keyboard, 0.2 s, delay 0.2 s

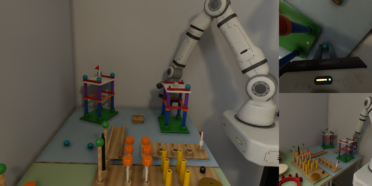R 161 427 1048, -16 98 -13, -63 0 78, 21. Camera 433, 1 29 96, 100 -4 0

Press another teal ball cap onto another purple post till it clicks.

> d3 r34 w3 x21
